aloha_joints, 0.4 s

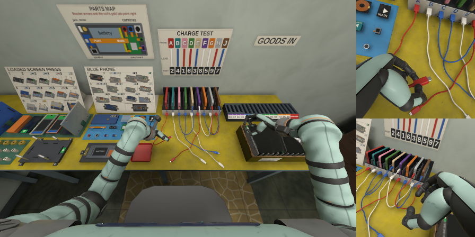R joints -1 39 17 129 93 -94 60, 378 -286 1016, 1 57 -82, 100 -3 0, 14, tips 14 21 91, 14 58 92, 5 37 62. L joints 14 12 -21 114 67 -112 125, 388 47 898, -18 -79 -59, -65 -35 67, 2, tips 14 -28 90, 16 -48 93, 6 -38 52. Torso joints 319. Base. Head 0 49. Camera 98 -1 1442, 62 0 -79, 0 -100 0
[0.248, 0.212, -0.361, 1.983, 1.172, -1.957, 2.174, 0.03, 0.014, -0.028, 0.090, 0.016, -0.048, 0.093, 0.006, -0.038, 0.052, -0.022, 0.674, 0.298, 2.250, 1.624, -1.640, 1.052, 0.17, 0.014, 0.021, 0.091, 0.014, 0.058, 0.092, 0.005, 0.037, 0.062, 0.319, 0.000, 0.000, 0.000, -0.003, 0.850]

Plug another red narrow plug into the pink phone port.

[0.363, 0.220, -0.344, 1.862, 1.228, -1.906, 2.445, 0.00, 0.016, -0.043, 0.082, 0.018, -0.032, 0.082, 0.006, -0.038, 0.052, -0.023, 0.674, 0.299, 2.251, 1.625, -1.640, 1.052, 0.17, 0.014, 0.021, 0.091, 0.014, 0.058, 0.092, 0.006, 0.037, 0.062, 0.319, 0.000, 0.000, 0.000, -0.002, 0.850]
